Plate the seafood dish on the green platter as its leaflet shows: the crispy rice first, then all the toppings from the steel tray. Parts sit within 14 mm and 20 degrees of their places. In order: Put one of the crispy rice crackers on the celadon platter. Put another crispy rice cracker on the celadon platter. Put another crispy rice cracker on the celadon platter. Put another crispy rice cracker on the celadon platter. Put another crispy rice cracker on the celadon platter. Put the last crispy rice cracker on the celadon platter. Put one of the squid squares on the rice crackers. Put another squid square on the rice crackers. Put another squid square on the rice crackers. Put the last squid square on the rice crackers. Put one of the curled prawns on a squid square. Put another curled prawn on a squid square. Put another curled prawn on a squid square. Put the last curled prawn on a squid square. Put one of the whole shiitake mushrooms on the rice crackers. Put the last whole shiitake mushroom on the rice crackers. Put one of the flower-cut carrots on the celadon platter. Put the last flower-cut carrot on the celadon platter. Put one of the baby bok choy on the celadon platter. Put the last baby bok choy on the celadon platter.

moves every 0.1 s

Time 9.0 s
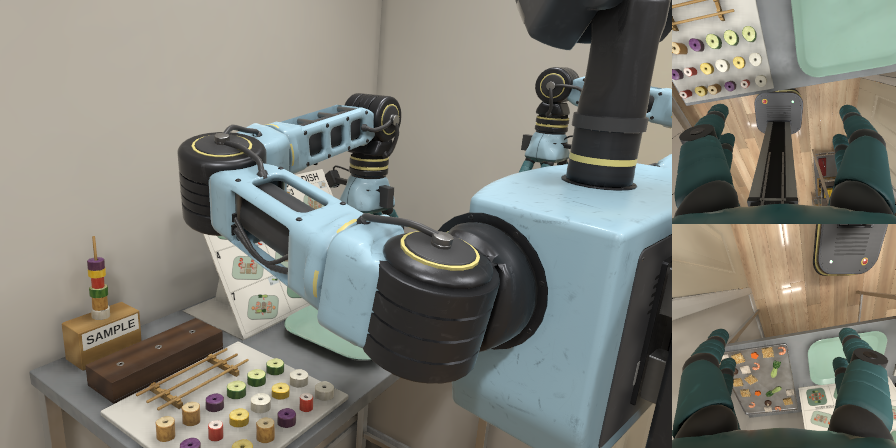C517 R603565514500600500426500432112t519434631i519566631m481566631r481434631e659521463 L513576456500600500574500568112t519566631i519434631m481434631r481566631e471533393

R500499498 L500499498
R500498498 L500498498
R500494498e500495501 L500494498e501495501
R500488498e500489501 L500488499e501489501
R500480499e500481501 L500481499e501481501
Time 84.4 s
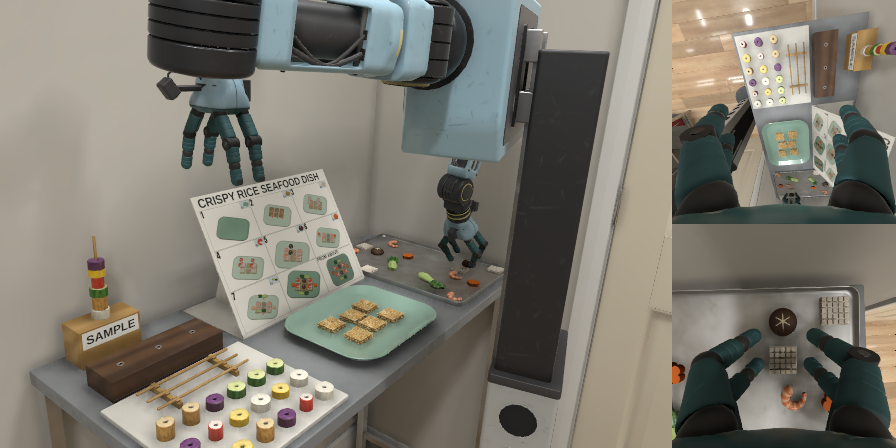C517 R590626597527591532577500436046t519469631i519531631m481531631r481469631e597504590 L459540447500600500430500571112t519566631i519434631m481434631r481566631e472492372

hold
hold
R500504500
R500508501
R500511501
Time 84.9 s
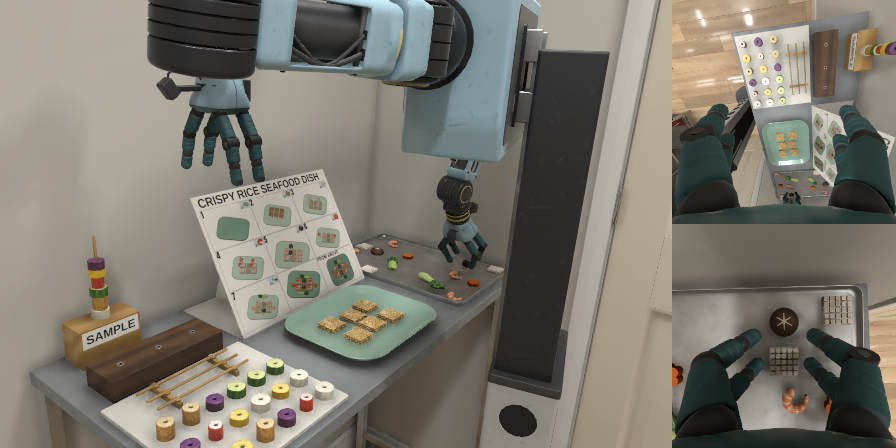C517 R590628598527591532577500436046t519469631i519531631m481531631r481469631e597505590 L459540447500600500430500571112t519566631i519434631m481434631r481566631e472492372

R500512500t500505500i500495500m500495500r500505500
R500510500
R500507499t500505500r500505500
R501503499t500501500i500499500m500499500r500502500
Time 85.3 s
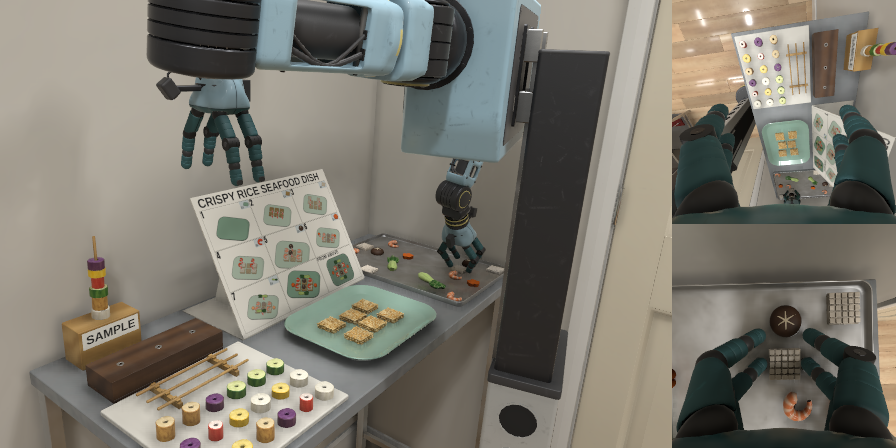C517 R590631598527591532577500436038t519473631i519527631m481528631r481472631e597508589 L459540447500600500430500571112t519566631i519434631m481434631r481566631e472492372

Rt500504499i500494499m500493499r500507499
R501502499t500505498i500492498m500490498r500510498
R501500499t500505499i500492498
R501496499t500504500i500494499m500491499r500509499
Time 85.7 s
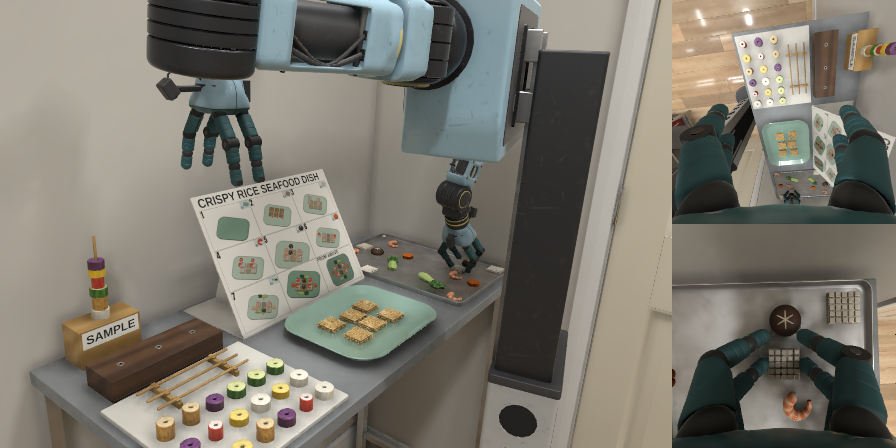C517 R589631598527591532577500436026t519478630i519521629m481525630r481475630e597509589 L459540447500600500430500571112t519566631i519434631m481434631r481566631e472492372

R501490499t500497502i500504502m500499501r500501501
R501484499t500496501
R501482499
R501486499
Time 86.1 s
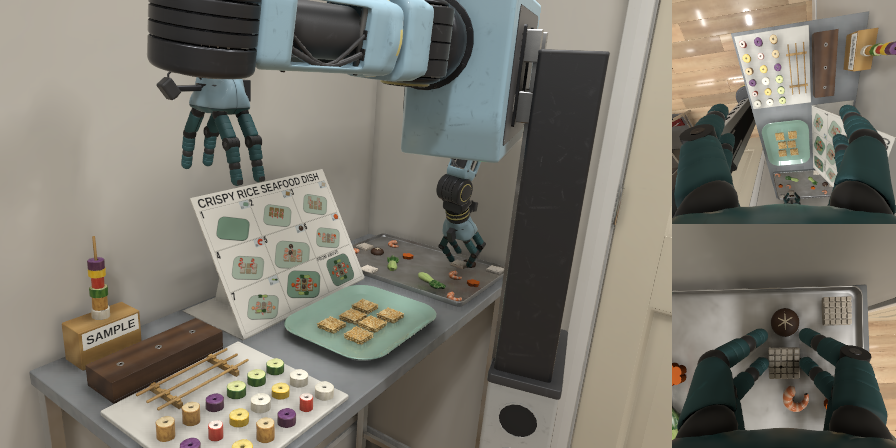C517 R590626598527591532577500436032t519476631i519524631m481526632r481474632e597504590 L459540447500600500430500571112t519566631i519434631m481434631r481566631e472492372

Ri500501500
Rr500503500
Rm500498499r500503499
Rm500497499
R500498499r500503499
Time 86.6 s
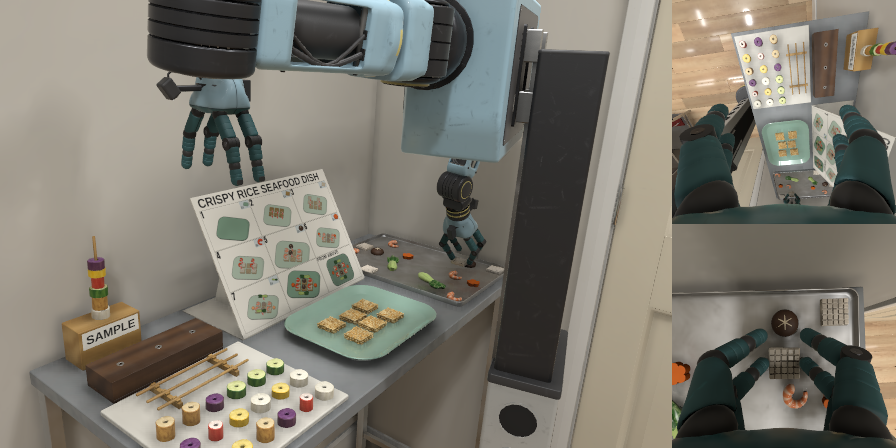C517 R590625598527591532577500436033t519475631i519524631m481526631r481475631e596503590 L459540447500600500430500571112t519566631i519434631m481434631r481566631e472492372

R496492494500504500500
R490485488500510500500
R480484477500521500500m500496499
R471489467500532500500r500503499
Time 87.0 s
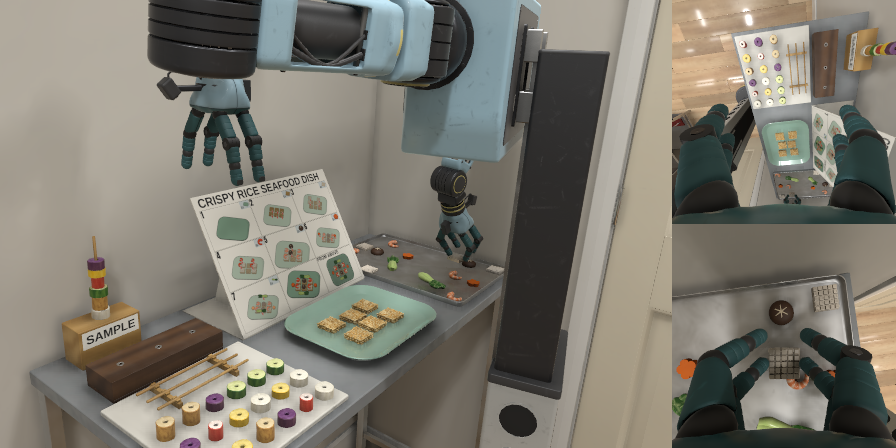C517 R586621593531591528567500426033t519475631i519525631m481525631r481475631e596501591 L459540447500600500430500571112t519566631i519434631m481434631r481566631e472492372

R464495460500543500500r500504499
R462498456500552500500
R460499455500557500500
R459500455500559500500
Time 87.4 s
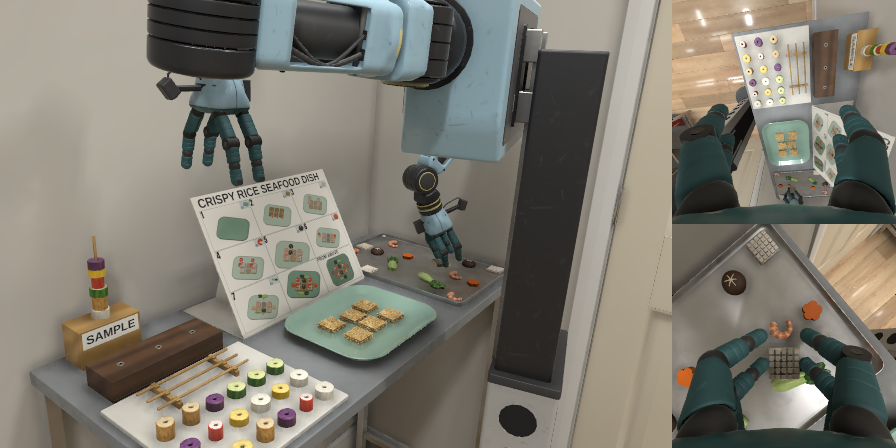C517 R573620578542591506513501401033t519475631i519525631m481525631r481475631e595509590 L459540447500600500430500571112t519566631i519434631m481434631r481566631e472492372

R458500455499559500500m500496500
R457500455499560501500
R456500456499560501500r500505499
R456500456499560501500m500495499
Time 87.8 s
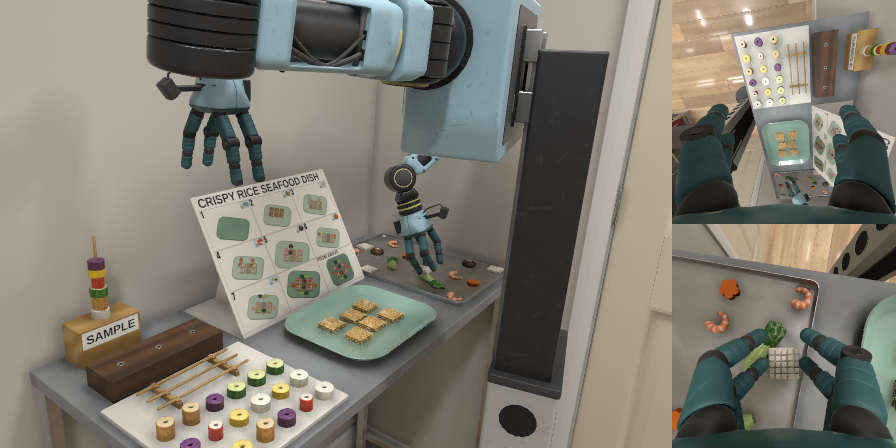C517 R558620561535591478446501416033t519475631i519525631m481525632r481475631e594517588 L459540447500600500430500571112t519566631i519434631m481434631r481566631e472492372

R455500457499560500500
R455500457499560500500
R454500458500560501500
R454500459500560501500
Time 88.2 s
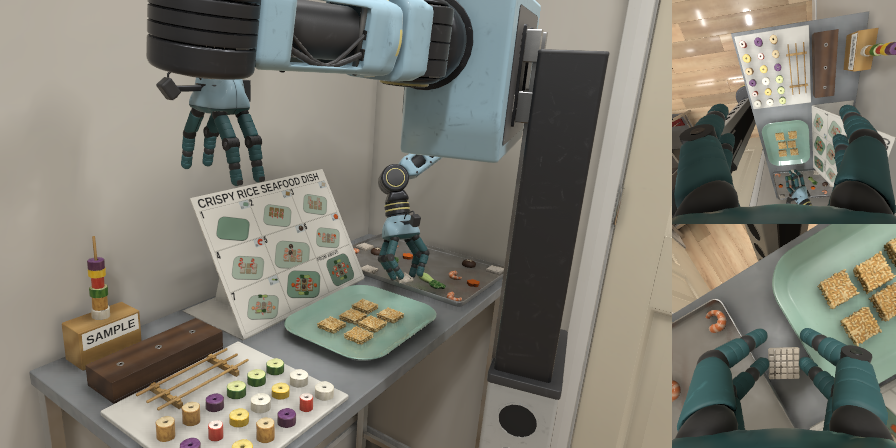C517 R543620546513591460404501471033t519475631i519525631m481525632r481475631e594523585 L459540447500600500430500571112t519566631i519434631m481434631r481566631e472492372

R454500460500560501500r500505499e509520484
R454501461500559501500
R455502462500554502500m500495498
R458504465500547502500
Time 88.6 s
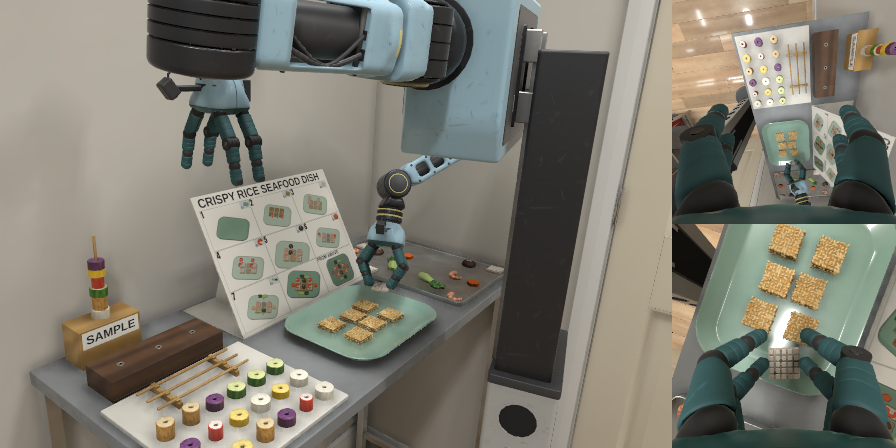C517 R527621533486591461407501536033t519475631i519525631m481525631r481475631e597532579 L459540447500600500430500571112t519566631i519434631m481434631r481566631e472492372

R466506472500535502500m500494498r500506499
R476508480500524501500
R487506489
R495504495500506501500
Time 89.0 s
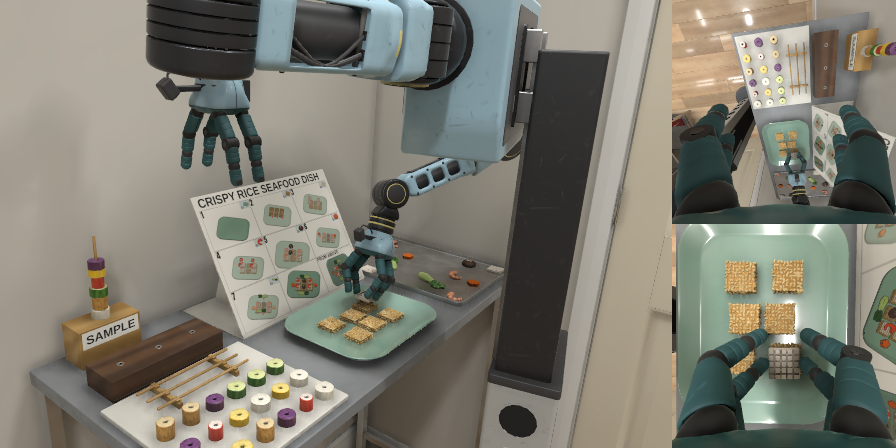C517 R518623526476591466420501560033t519475631i519525631m481525631r481475631e597541569 L459540447500600500430500571112t519566631i519434631m481434631r481566631e472492372

hold
hold
hold
R501505500m500494499
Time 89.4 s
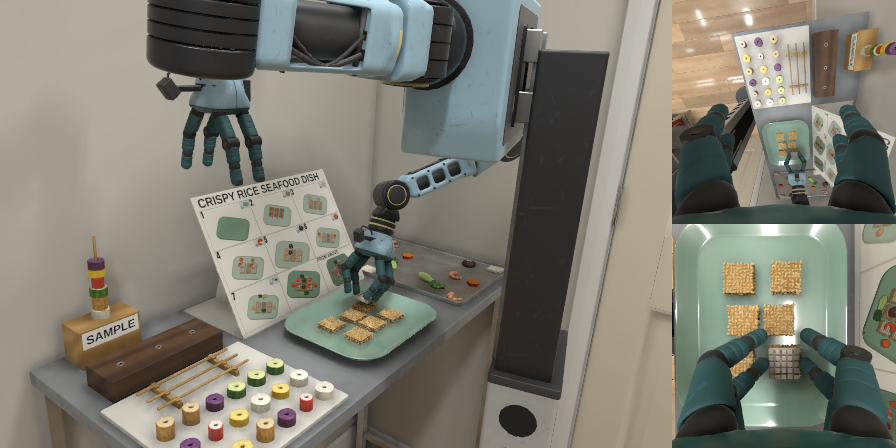C517 R518623526475591466420500561033t519475631i519525631m481525631r481475631e598542568 L459540447500600500430500571112t519566631i519434631m481434631r481566631e472492372

R500509501501501501500t500494500i500506500m500501500r500500499
R500511501m500502500r500498499
R500508500m500503500r500498499
R501505500i500503500m500503500r500497500
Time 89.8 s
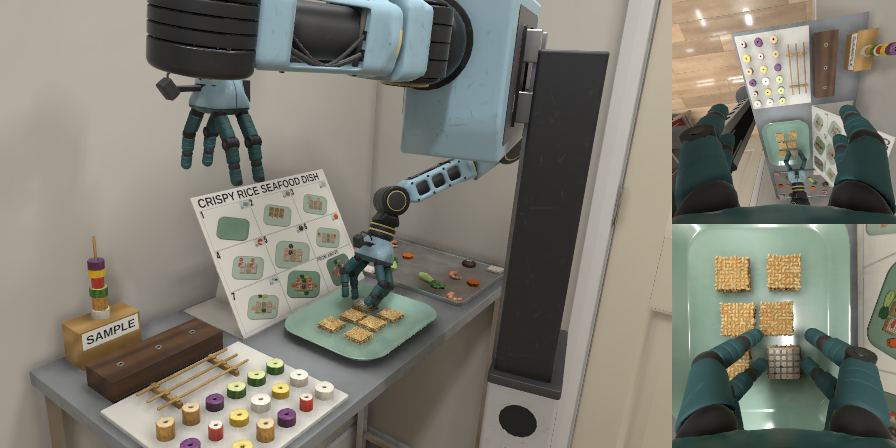C517 R518626526474591467421499561044t519470631i519530631m481527631r481473630e598543567 L459540447500600500430500571112t519566631i519434631m481434631r481566631e472492372

Rm500504500r500496500
Rr500496501
hold
hold
R501494500m500501500
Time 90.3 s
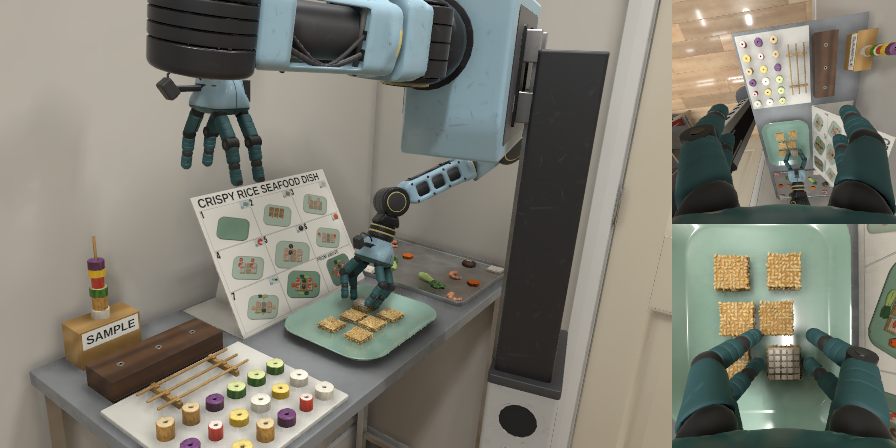C517 R518627526474591467421499561045t519469631i519531631m481530631r481469631e597543567 L459540447500600500430500571112t519566631i519434631m481434631r481566631e472492372

R502488502
R506480512
R513476525
R523481545499500501500
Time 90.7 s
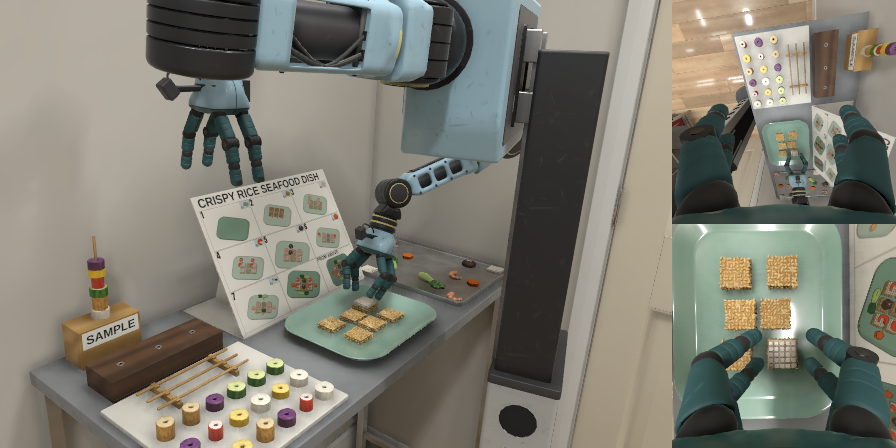C517 R519621530473591467421499561045t519469631i519531631m481531631r481469631e599538571 L459540447500600500430500571112t519566631i519434631m481434631r481566631e472492372

R531489562497500501500
R535495574496500502500
R535498580496501503500
R532499584497502503500
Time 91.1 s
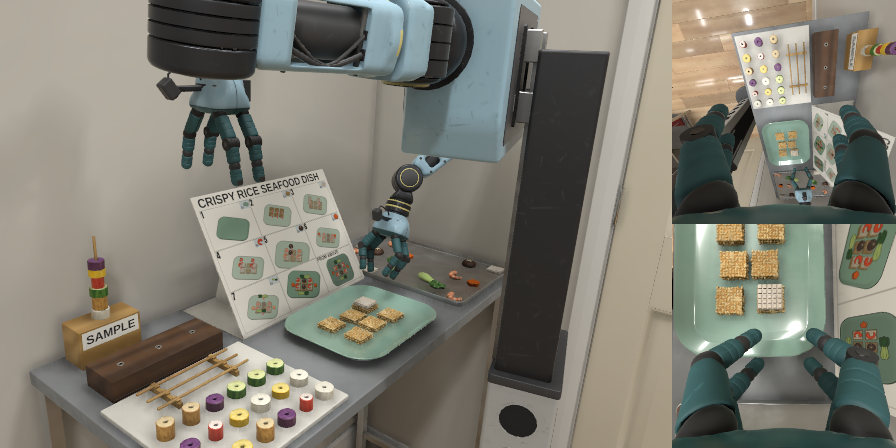C517 R528619549473589464421500561045t519469631i519531631m481531631r481469631e600518584 L459540447500600500430500571112t519566631i519434631m481434631r481566631e472492372

R526499586497503504500
R513499587497502504500
R498499582497502505500
R479503555497502504500
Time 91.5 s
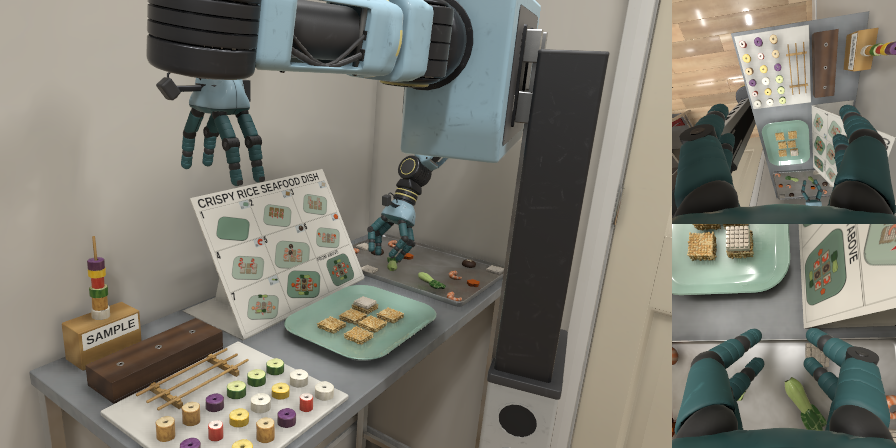C517 R535618578468586461422500563045t519469631i519531631m481531631r481469631e599513587 L459540447500600500430500571112t519566631i519434631m481434631r481566631e472492372

R467509525497502504500
R469517503
R480521497499501502500
R492516496
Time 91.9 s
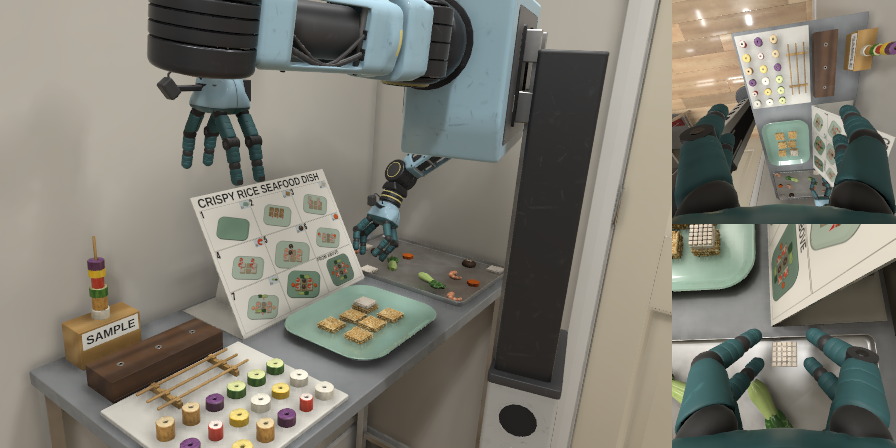C517 R525622587464583458423500564045t519469631i519531631m481531631r481469631e595527583 L459540447500600500430500571112t519566631i519434631m481434631r481566631e472492372

hold
hold
hold
R501500500500500500500
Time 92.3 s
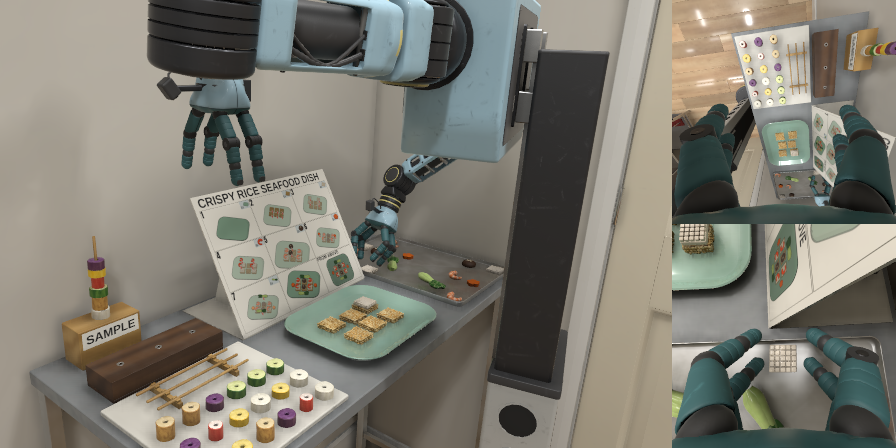C517 R524625587463583458424499565045t519469631i519531631m481531631r481469631e594529581 L459540447500600500430500571112t519566631i519434631m481434631r481566631e472492372

hold
hold
R500505498
R500510497499501500500
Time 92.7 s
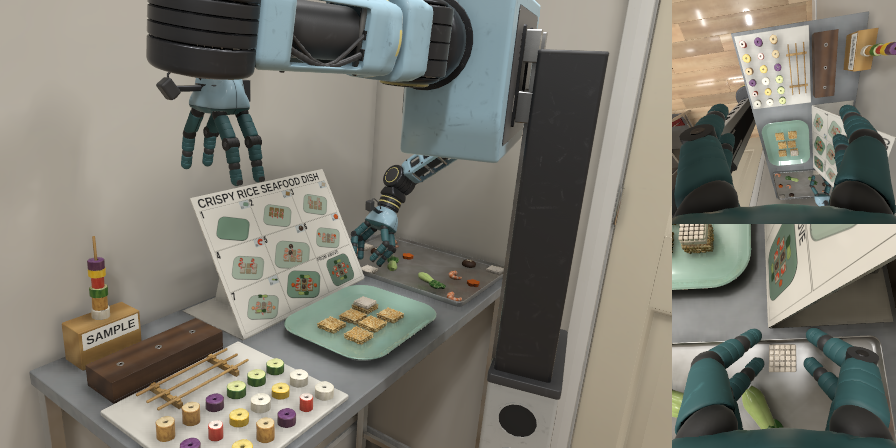C517 R524625587463583458424499565045t519469631i519531631m481531631r481469631e594529581 L459540447500600500430500571112t519566631i519434631m481434631r481566631e472492372

R500513497
R500512498t500505500i500495500m500495500r500505500
R501510499
R501507499t500505500i500495500m500495500r500506500
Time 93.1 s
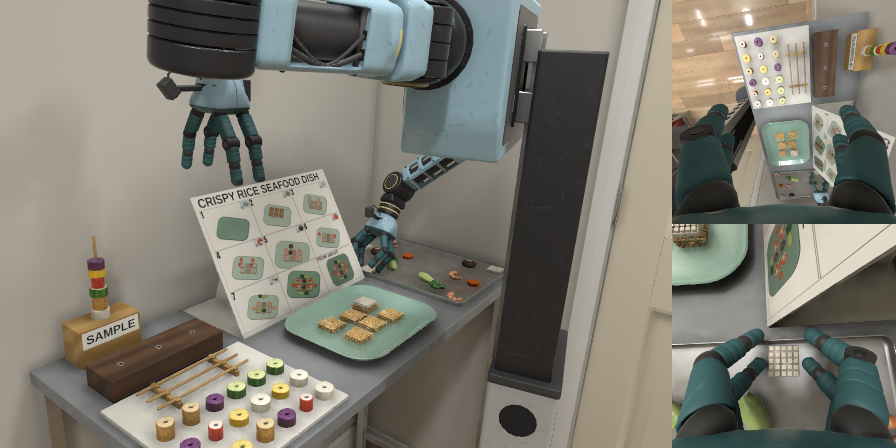C517 R524630586463582457424500565039t519473631i519528631m481528631r481472631e592533579 L459540447500600500430500571112t519566631i519434631m481434631r481566631e472492372

Rt500502500i500496499r500504499
Rt500505499i500491498m500492498r500510498
R501501500t500505499i500491498m500491498r500510498
R501499500t500505499m500491498r500509498
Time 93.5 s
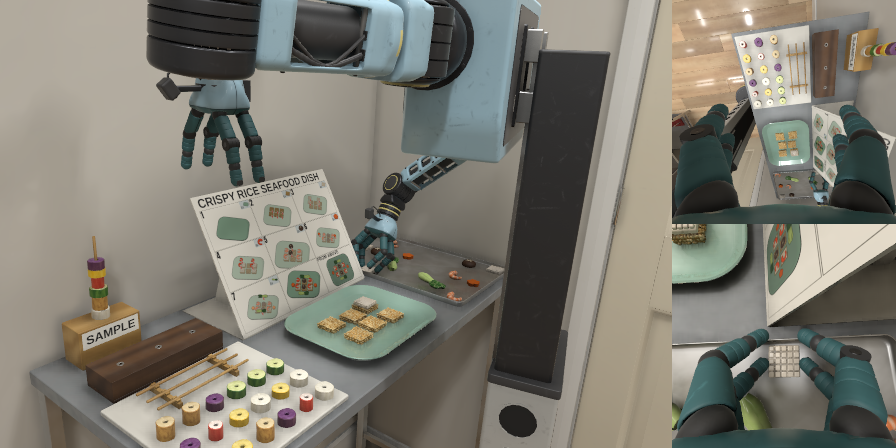C517 R524630586463583457424500565026t519478630i519520630m481525630r481475631e592534579 L459540447500600500430500571112t519566631i519434631m481434631r481566631e472492372

R501495500t500497501i500504501m500499501r500501500
R500490500t500496501
R500484499
R501481499r500502500
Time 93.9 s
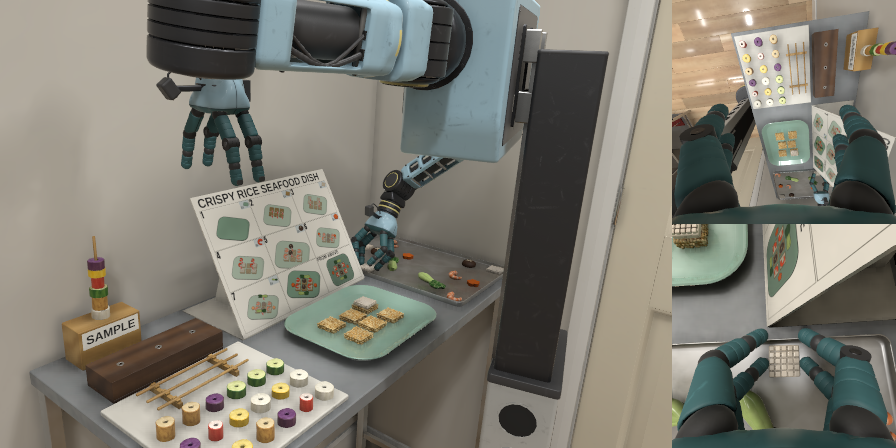C517 R524628587463583457424500565031t519476631i519523631m481526632r481474631e593532580 L459540447500600500430500571112t519566631i519434631m481434631r481566631e472492372

R501486498
Rm500497499
hold
hold
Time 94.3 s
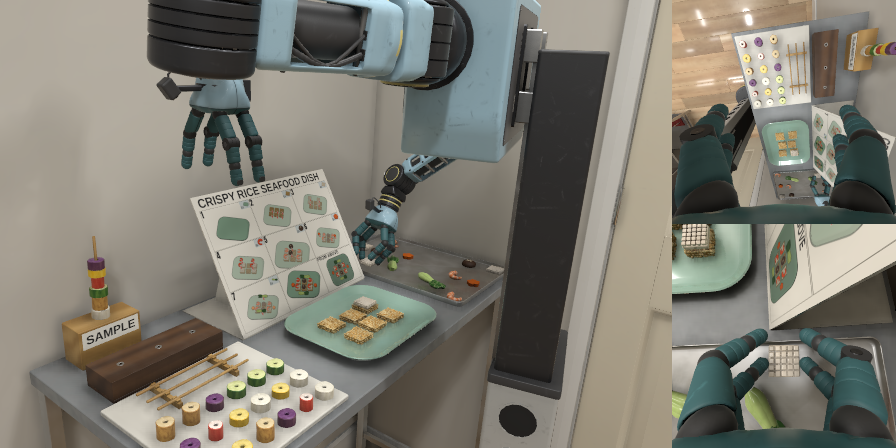C517 R524624586463583457424500565032t519476631i519524631m481526631r481474631e595529581 L459540447500600500430500571112t519566631i519434631m481434631r481566631e472492372

Rm500497499r500503500
R503496498
R510488494r500504500
R521483485
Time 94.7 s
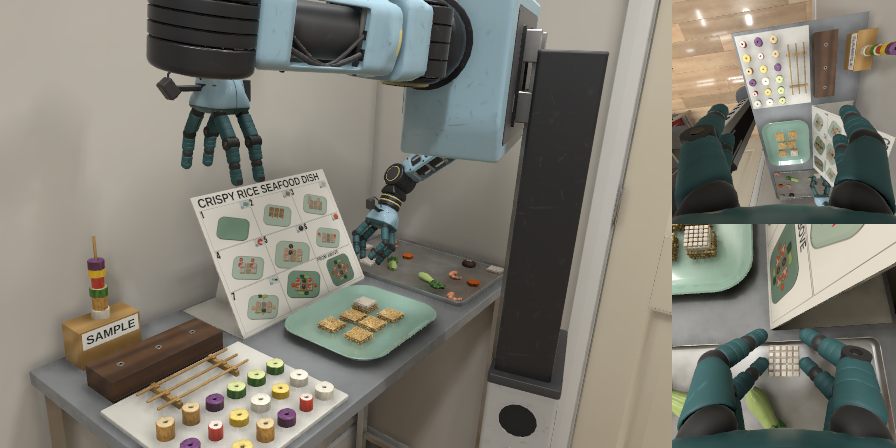C517 R524624586463582457424500565032t519476631i519524631m481525631r481474632e596527582 L459540447500600500430500571112t519566631i519434631m481434631r481566631e472492372

R538485471500499500500m500497499
R547490454r500504499
R542495436500498500500m500496500
R526498423
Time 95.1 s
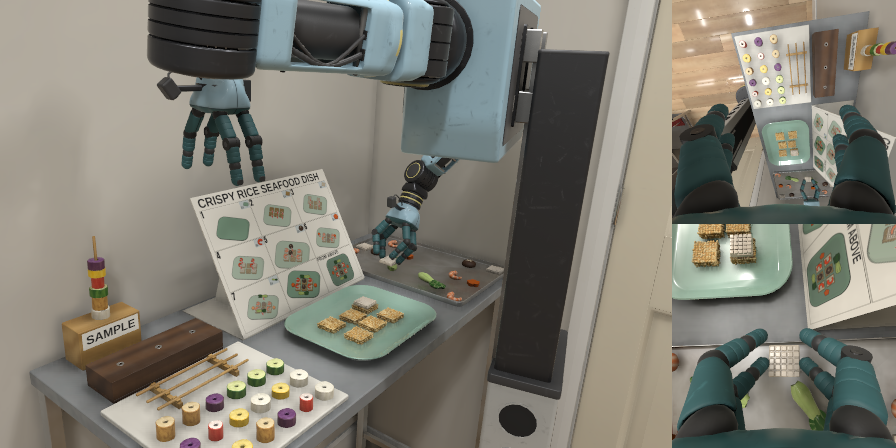C517 R537619576463583458424499565032t519475631i519524631m481526631r481475632e603513585 L459540447500600500430500571112t519566631i519434631m481434631r481566631e472492372

R507500416499498499500
R493499414m500495499
R483498413r500504498
R479499416499499501500
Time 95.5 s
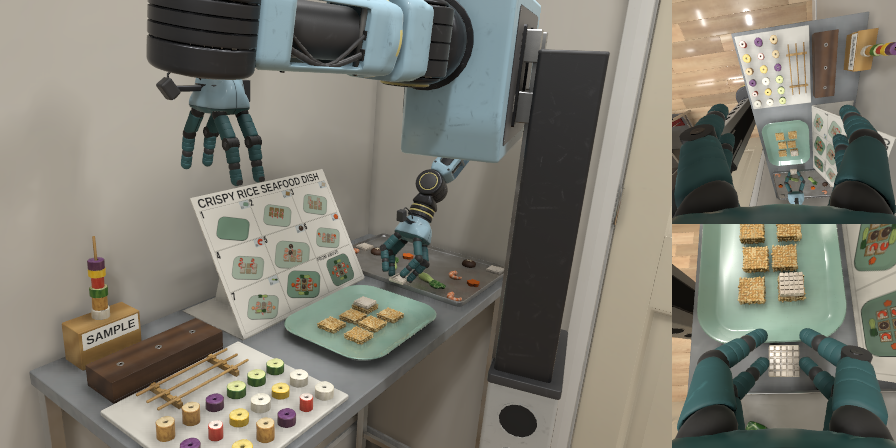C517 R539620545465583457423501563032t519475631i519524631m481525631r481475631e602513585 L459540447500600500430500571112t519566631i519434631m481434631r481566631e472492372

R478501424
R482503438500499501500m500495499r500505499
R487506455
R492507471
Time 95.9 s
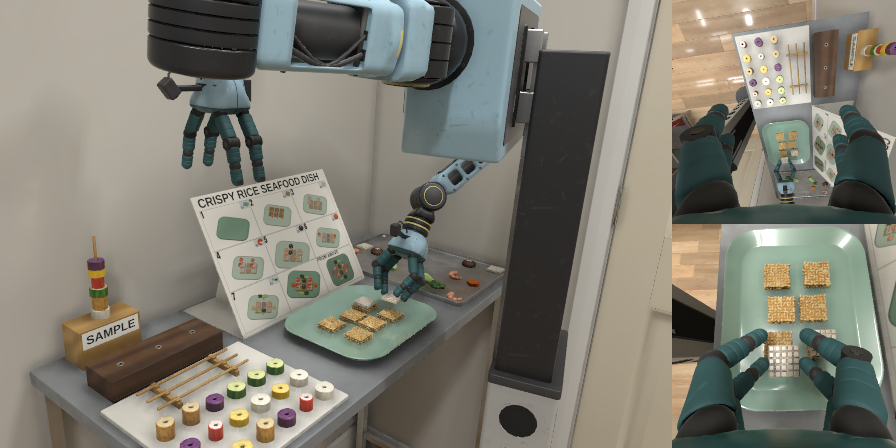C517 R533621522465583456422500563032t519475631i519524631m481525631r481475631e608529573 L459540447500600500430500571112t519566631i519434631m481434631r481566631e472492372

R496506485
hold
Rm500494498
hold
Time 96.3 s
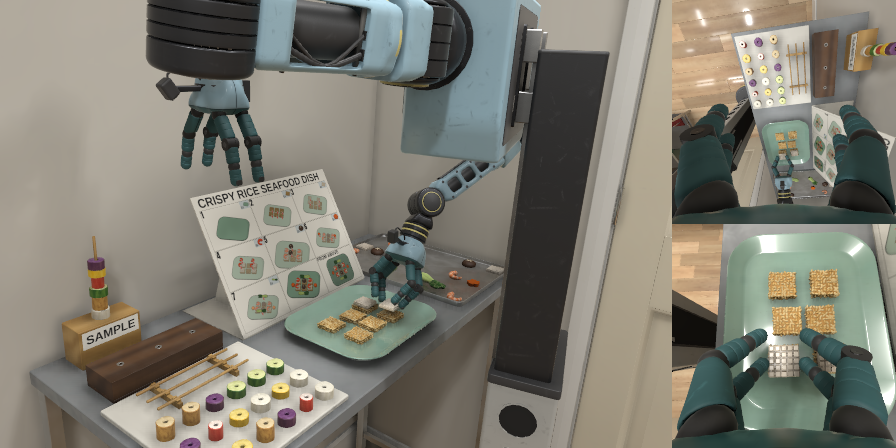C517 R532622518465583456422500562032t519475631i519524631m481525631r481475631e608533569 L459540447500600500430500571112t519566631i519434631m481434631r481566631e472492372

Rr500506499
hold
hold
R501504499
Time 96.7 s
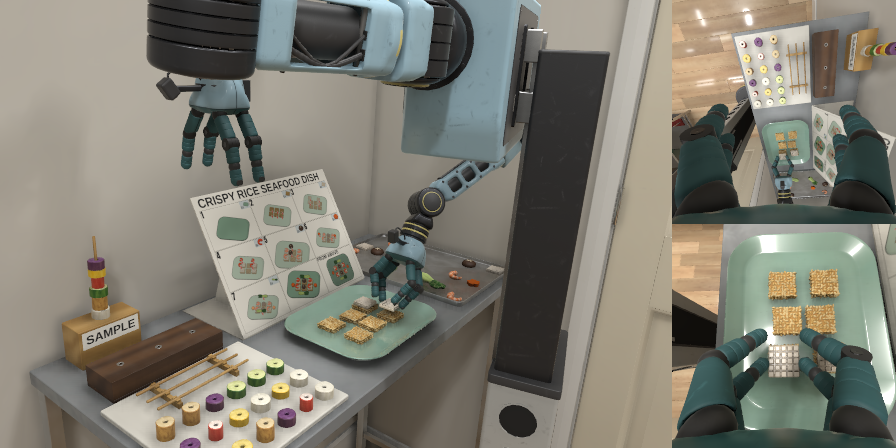C517 R532622518465583456422500562032t519475631i519524631m481525631r481475631e608533569 L459540447500600500430500571112t519566631i519434631m481434631r481566631e472492372

R501509499t500497500i500503500m500497499r500503499
R501511499t500493500i500507500m500502499r500499499
R501510500t500494500m500503499r500497499
Rm500504500r500497500
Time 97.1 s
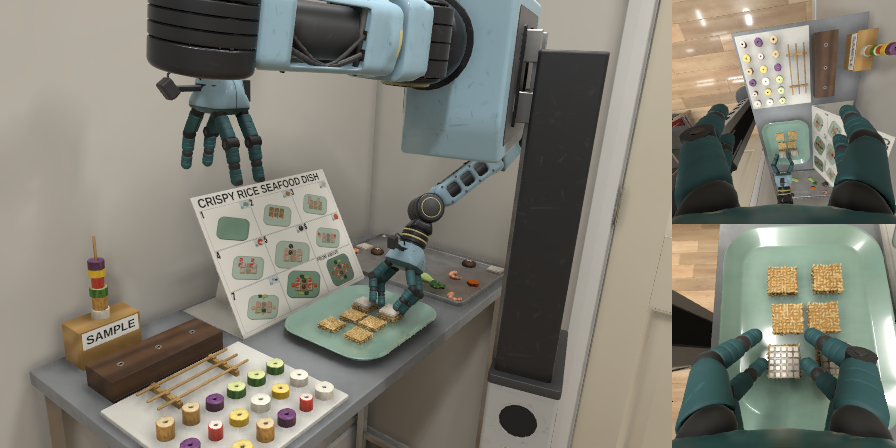C517 R532625518465583456422500562043t519470631i519529631m481527630r481473630e608535568 L459540447500600500430500571112t519566631i519434631m481434631r481566631e472492372

R501503500501501500500m500504500r500496500
Rm500503501r500497501
hold
R501500500500500500500r500498500
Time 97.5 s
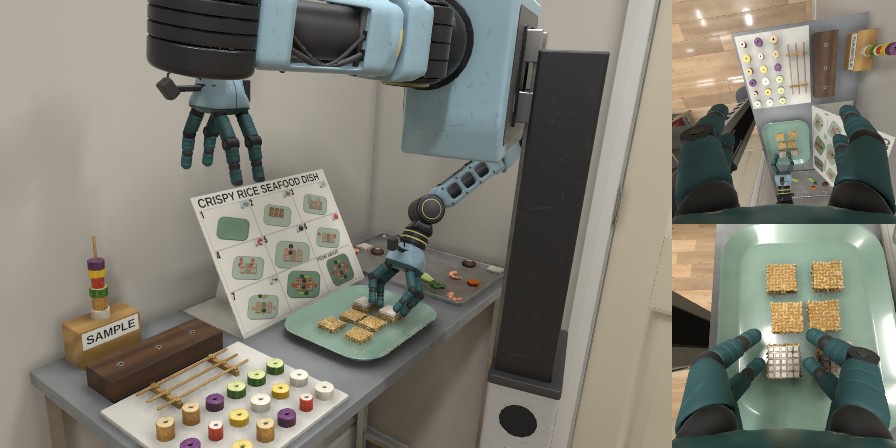C517 R532626518465583457422500563046t519469631i519531631m481530631r481470631e608535567 L459540447500600500430500571112t519566631i519434631m481434631r481566631e472492372

Rm500501500r500499500
hold
hold
R501494500
R501488502
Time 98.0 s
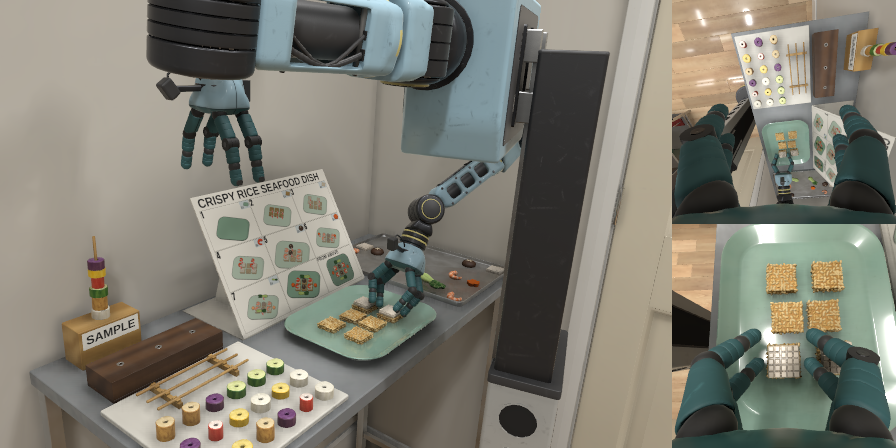C517 R532626518465583456422500563046t519469631i519531631m481531631r481469631e608535568 L459540447500600500430500571112t519566631i519434631m481434631r481566631e472492372

R501480511
R501477524500502500500i500499500m500499500r500501500
R500481546500506500500t500504499i500494499m500494499r500506499
R500489565500512500500t500500501i500500501m500499500r500501500
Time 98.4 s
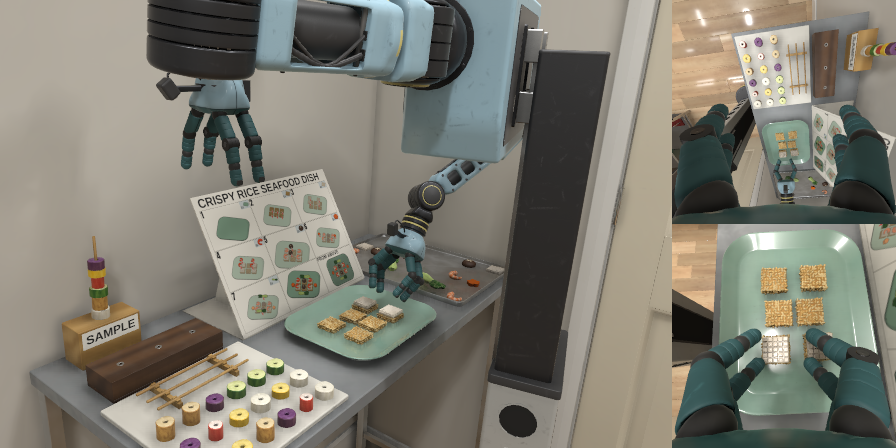C517 R532619525464583457424500565043t519470631i519529631m481530631r481470631e608527574 L459540447500600500430500571112t519566631i519434631m481434631r481566631e472492372

R499495578500520500500t500504500i500495500m500495500r500505500
R498498584500527500500t500500501i500501501m500501501r500499501
R498499585501532501500i500501500
R498500585501535501500t500499500m500502500r500498500
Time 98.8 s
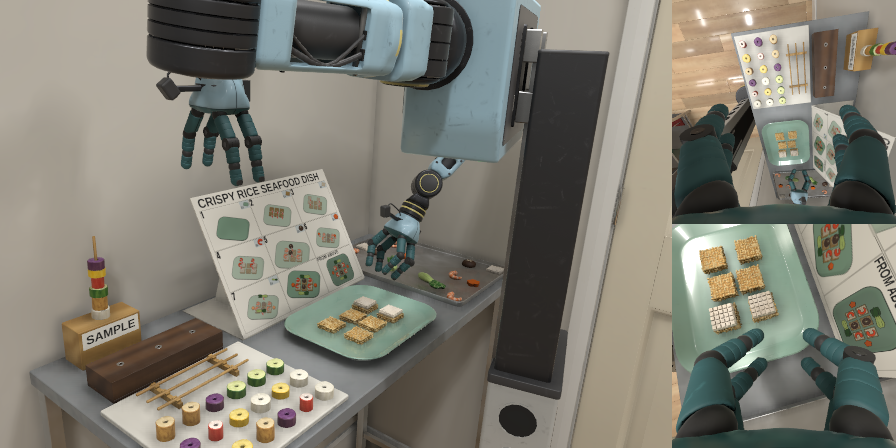C517 R531618549456583466440501580040t519472631i519527631m481528631r481472631e603514585 L459540447500600500430500571112t519566631i519434631m481434631r481566631e472492372

R499500584501537501500
R499500585501537500500
R500500586501538500500
R500500587501538500500
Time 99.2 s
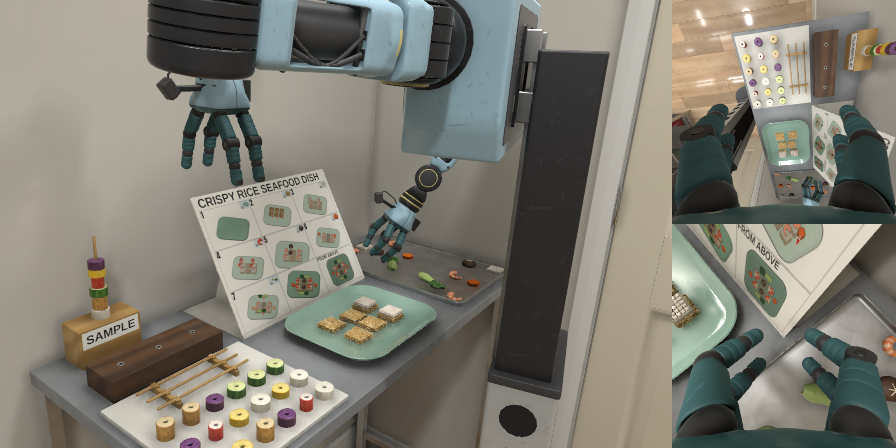C517 R529617581445583490483500599042t519471631i519529631m481529631r481471631e603509586 L459540447500600500430500571112t519566631i519434631m481434631r481566631e472492372

R501501587501538501500
R502501586501537501500
R500501585501537500500
R497501583501537500500
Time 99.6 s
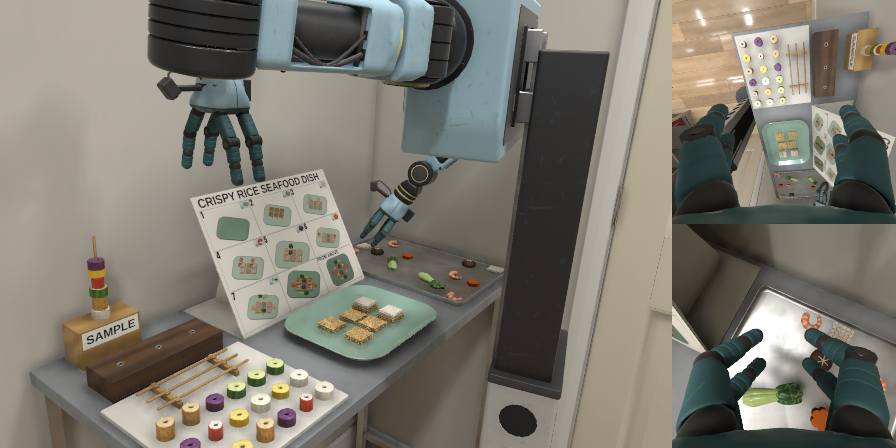C517 R527618611445583514526501597042t519471631i519529631m481529631r481471631e607519580 L459540447500600500430500571112t519566631i519434631m481434631r481566631e472492372

R492506573501536500500
R488513558501533500500
R489519535501526499500
R493521517501518499500
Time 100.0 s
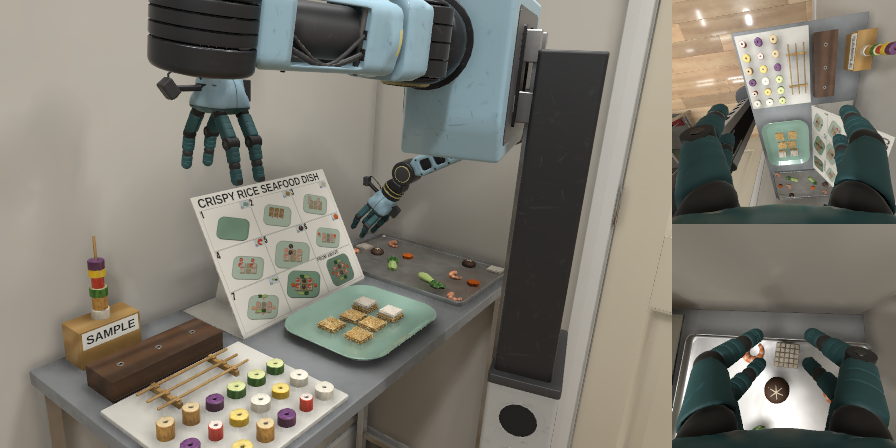C517 R524620632453583532557501582042t519471631i519529631m481529631r481471631e600535574 L459540447500600500430500571112t519566631i519434631m481434631r481566631e472492372

R498516504
hold
R501503498
hold
